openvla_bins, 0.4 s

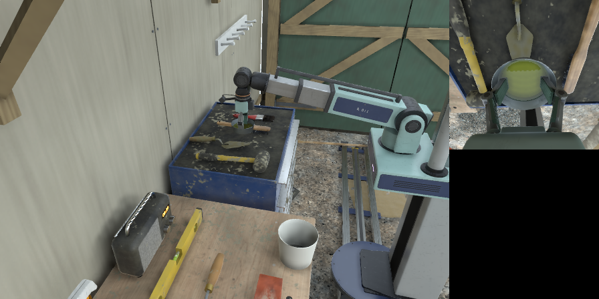R 81 -103 1503, 3 84 53, 27 -52 81, 67. Camera 898, -3 -85 -53

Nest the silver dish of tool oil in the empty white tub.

147 168 64 128 128 128 178
